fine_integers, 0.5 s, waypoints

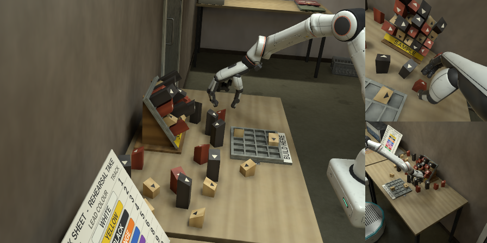R 544 -478 121, 0 1 -100, 99 -14 0, 55, tips 21 28 177, 34 104 178, 9 105 178, -14 58 93, -30 56 84. Base. Camera 698 1163 814, 1 -90 -44, -100 -4 6
54399,-47820,12130,-23629,-20558,-159,5489,2081,2825,17652,3372,10436,17773,856,10450,17770,-1445,5755,9329,-3022,5606,8388,0,0,0

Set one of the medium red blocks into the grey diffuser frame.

55526,-49414,11143,-23940,-20449,-44,5468,2094,2796,17575,3369,10435,17759,852,10476,17822,-1451,5687,9358,-2947,5520,8434,-18,-15,0
